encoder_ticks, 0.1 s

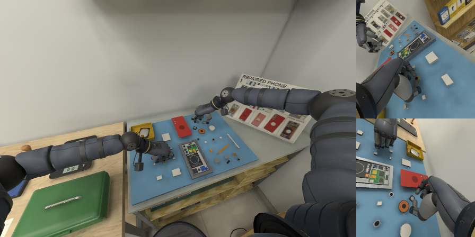R joints 99 55 -118 86 128 -43 -54, 572 -265 968, 0 0 -100, 43 90 0, 7, tips 17 31 106, 18 63 108, 6 43 74, -10 40 66, -21 39 60. L joints 75 31 -99 105 83 -38 -16, 433 -25 900, 0 -6 -100, -6 100 -6, 2, tips 18 -34 106, 18 -59 108, 7 -43 71, -10 -41 63, -21 -39 57. Torso joints 741. Base. Camera 131 -20 1458, 71 -18 -68, -24 -97 0
3180,2674,704,3025,3505,1554,1436,7,17,31,106,18,63,108,6,43,74,-10,40,66,-21,39,60,2898,2403,923,3239,2995,1613,1867,2,18,-34,106,18,-59,108,7,-43,71,-10,-41,63,-21,-39,57,741,0,0,2048

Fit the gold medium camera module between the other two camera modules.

3180,2674,704,3025,3505,1554,1436,7,17,31,106,18,62,108,6,44,74,-10,40,66,-21,39,60,2902,2405,925,3245,2996,1610,1872,0,18,-37,104,19,-56,106,6,-43,69,-10,-41,61,-21,-40,55,741,0,0,2048
